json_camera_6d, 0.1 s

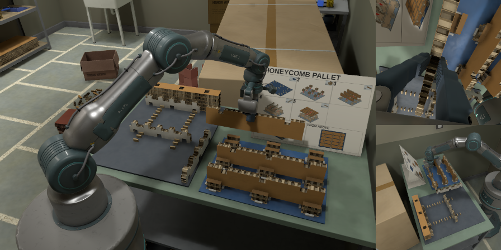R 250 -27 1254, 6 79 61, -36 58 -73, 19. Base. Camera 872, -5 -81 -58
{"arm": {"position": [0.250, -0.027, 1.254], "rotation": [0.931, 0.176, -0.320, -0.360, 0.583, -0.728], "gripper": 0.019}, "base": [0.000, 0.000, 0.000]}

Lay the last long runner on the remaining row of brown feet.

{"arm": {"position": [0.289, -0.002, 1.233], "rotation": [0.931, 0.177, -0.319, -0.361, 0.570, -0.738], "gripper": 0.010}, "base": [0.000, 0.000, 0.000]}
